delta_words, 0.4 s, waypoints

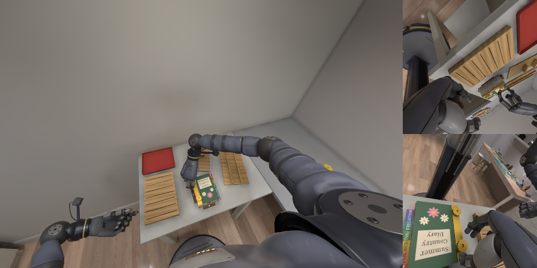R -41 680 296, 0 100 0, -30 0 -95, 36, tips 15 21 124, 24 73 126, 6 72 125, -10 40 66, -22 40 59. L -283 619 137, 93 -17 31, -16 -99 -6, 19, tips 15 -23 124, 15 -71 125, 7 -43 74, -10 -40 66, -21 -39 59. Base. Camera 771, 0 74 68, 100 0 0

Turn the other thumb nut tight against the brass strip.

R right 0 ccw 12 open 1t500500500i500500500m500500500r500501500l500500500 L right 0 close 1t500500500i500500500m500500500r500500500l500500500 B500500500
